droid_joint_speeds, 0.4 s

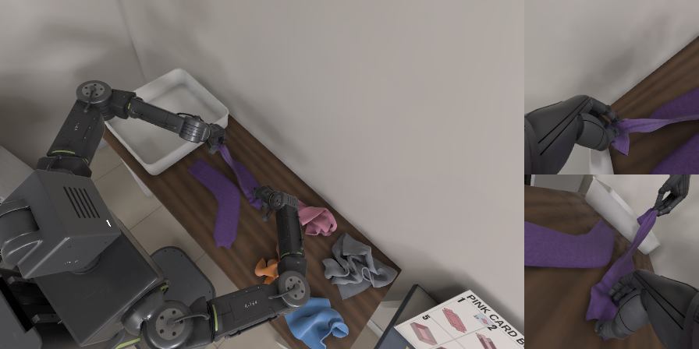R joints 68 34 -87 78 101 -48 -48, 546 -75 813, 0 1 -100, 17 98 1, 43, tips 13 13 105, 17 69 105, 3 69 105, -10 66 102, -23 67 92. L joints 85 49 -91 113 49 -76 76, 544 173 953, 0 0 -100, -99 -10 0, 0, tips 14 -42 100, 25 -46 104, 4 -47 104, -10 -42 102, -23 -44 92. Torso joints 709. Base. Camera 180 -265 1828, 40 24 -89, 69 -71 13

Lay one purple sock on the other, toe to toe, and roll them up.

[0.00, 0.00, 0.00, 0.00, 0.00, 0.00, 0.00, 0.56, 0.001, 0.011, 0.000, 0.000, 0.001, 0.000, 0.000, 0.001, 0.000, 0.000, -0.005, 0.000, 0.000, -0.009, 0.000, 0.00, 0.00, 0.00, 0.00, 0.00, 0.00, 0.00, 1.00, 0.000, 0.000, 0.000, 0.000, 0.000, 0.000, 0.000, 0.000, 0.000, 0.000, 0.000, 0.000, 0.000, 0.000, 0.000, 0.000, 0.000, 0.000, 0.000]
